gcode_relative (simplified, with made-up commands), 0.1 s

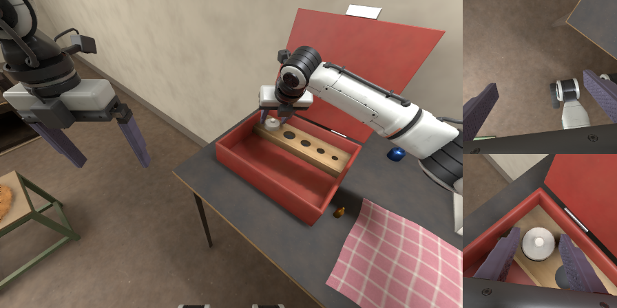R 649 -142 64, 50 -2 -86, -3 -100 0, 59. L 400 250 148, 0 0 -100, 0 -100 0, 128. Head 0 48. Camera 149 0 444, 67 0 -74, 0 -100 0

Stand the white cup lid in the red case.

T1 G91 G1 X-4.4 Y-3.6 Z8.7 A0.0 B0.3 C-0.5 S59.0
